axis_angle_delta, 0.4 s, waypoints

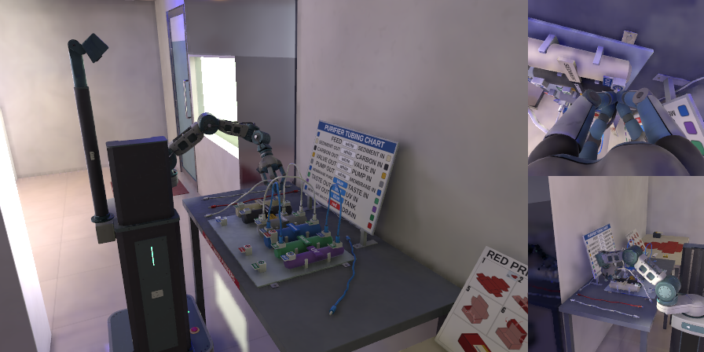R -142 -593 111, -64 -2 -77, -39 -85 35, 4, tips 0 -9 159, 12 0 159, 0 15 158, -14 0 158. Base. Camera -1654 121 728, 87 -37 -32, -40 -92 -2

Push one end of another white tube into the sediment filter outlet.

position: 0.0 0.0 0.0; gripper: 2.5; thumb: 0.0 -1.3 -0.1; index: 1.0 0.0 -0.1; middle: 0.0 0.7 0.0; ring: -0.9 0.0 0.0
